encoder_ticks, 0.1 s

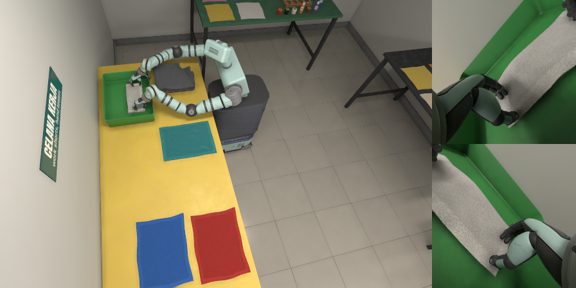R joints 97 38 -51 60 72 -84 66, 783 -131 30, 5 0 -100, 100 0 5, 38, tips 13 14 104, 18 65 106, 3 64 105. L joints 90 20 -20 57 49 -96 58, 780 87 27, 5 -1 -100, -100 1 -5, 38, tips 13 -14 104, 18 -65 105, 3 -65 105. Torso joints 85. Base. Camera 674 1283 1532, -20 -46 -87, -96 26 9
3152,2480,1469,2736,2867,1090,2794,38,13,14,104,18,65,106,3,64,105,3074,2271,1825,2695,2604,953,2710,38,13,-14,104,18,-65,105,3,-65,105,85,0,0,2048

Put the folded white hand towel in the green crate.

3152,2479,1469,2734,2867,1091,2793,38,13,14,104,18,65,106,3,64,105,3070,2270,1823,2695,2602,956,2709,38,13,-14,104,18,-65,105,3,-65,105,84,0,0,2048
